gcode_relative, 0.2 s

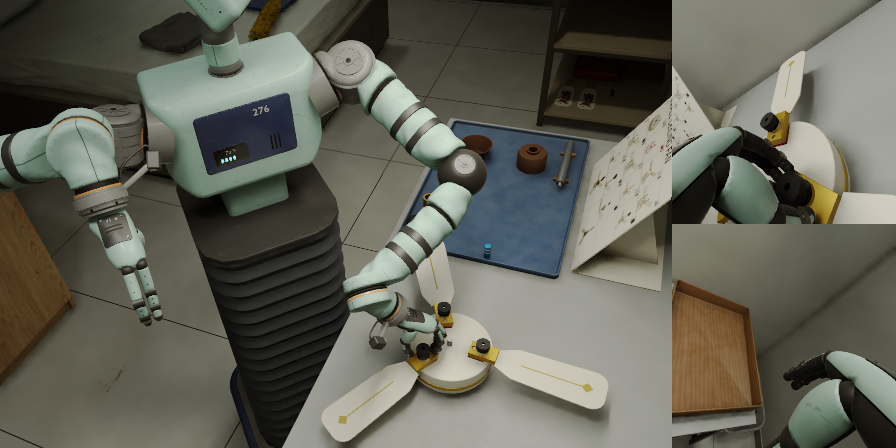R 472 -241 1336, 0 0 -100, 100 0 0, 81, tips 13 -10 103, 18 89 104, 3 90 105. L 436 184 901, 4 -1 -100, -23 -97 0, 36, tips 13 -15 105, 18 -63 105, 4 -63 106. Base. Camera 1104 -167 1938, -71 22 -67, 38 92 -10

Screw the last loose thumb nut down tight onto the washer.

T1 G91 G1 X-0.2 Y0.4 Z0.1
T2 G91 G1 X-0.2 Y0.4 Z0.5 A0.5 B2.5 C21.5 S35.4
